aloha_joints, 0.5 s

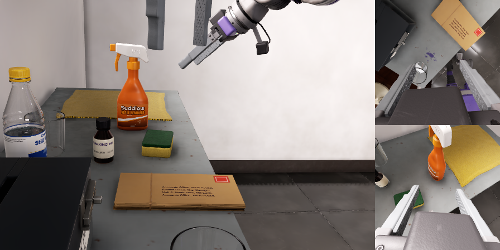R joints -1 14 89 12 36 -16, 653 -139 1041, 71 13 -70, 18 -98 0, 66. L joints 1 9 62 0 80 -1, 440 185 1129, 0 0 -100, 0 -100 0, 80. Torso joints 245. Camera 153 554 1173, 55 -77 -32, -80 -60 6
[0.019, 0.152, 1.076, 0.003, 1.404, -0.018, 1.00, -0.014, 0.250, 1.551, 0.201, 0.621, -0.285, 0.83, 0.245]

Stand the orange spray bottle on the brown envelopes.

[0.019, 0.152, 1.076, 0.003, 1.404, -0.019, 1.00, 0.001, 0.406, 1.702, 0.627, 0.378, -0.706, 0.79, 0.245]
